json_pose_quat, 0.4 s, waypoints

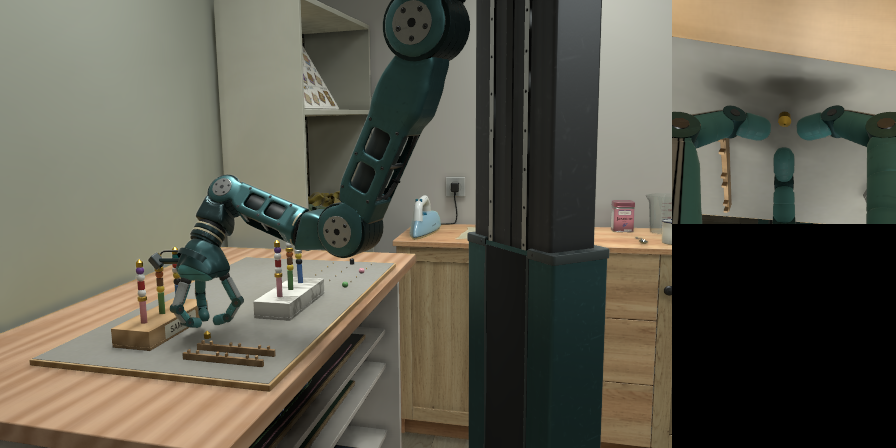R 387 -284 38, 0 0 -100, -88 -48 0, 26, tips 0 -21 136, 18 11 136, -18 10 136. Base. Camera 576 883 405, -36 -92 -16, -93 36 -3
{"arm": {"position": [0.387, -0.284, 0.038], "rotation": [0.000, -0.860, 0.510, -0.001], "gripper": 0.026, "thumb": [0.000, -0.021, 0.136], "index": [0.018, 0.011, 0.136], "middle": [-0.018, 0.010, 0.136]}, "base": [0.000, 0.000, 0.000]}

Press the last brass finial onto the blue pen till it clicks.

{"arm": {"position": [0.387, -0.285, 0.015], "rotation": [0.000, -0.860, 0.510, -0.002], "index": [0.018, 0.010, 0.136], "middle": [-0.018, 0.011, 0.136]}}
